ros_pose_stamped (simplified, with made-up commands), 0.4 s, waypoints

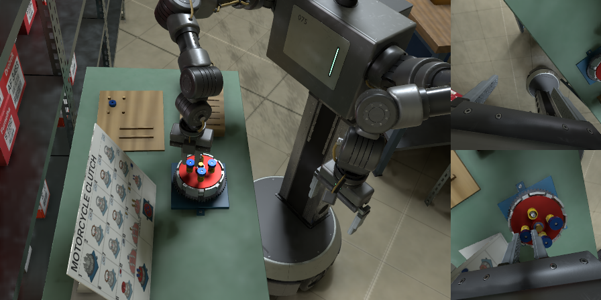R 535 -21 121, -1 0 -100, -68 74 1, 23. L 447 390 293, 0 0 -100, 0 -100 0, 110. Camera 1080 665 1151, -47 -48 -74, -78 62 9
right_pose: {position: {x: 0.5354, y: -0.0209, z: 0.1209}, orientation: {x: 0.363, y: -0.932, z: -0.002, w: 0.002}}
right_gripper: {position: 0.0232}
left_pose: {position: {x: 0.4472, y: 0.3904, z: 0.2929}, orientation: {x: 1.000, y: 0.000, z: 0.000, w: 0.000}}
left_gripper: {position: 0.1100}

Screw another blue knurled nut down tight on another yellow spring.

right_pose: {position: {x: 0.5366, y: -0.0214, z: 0.1207}, orientation: {x: 0.354, y: -0.935, z: 0.001, w: 0.000}}
right_gripper: {position: 0.0381}
left_pose: {position: {x: 0.4476, y: 0.3900, z: 0.2931}, orientation: {x: 1.000, y: 0.000, z: 0.000, w: 0.000}}
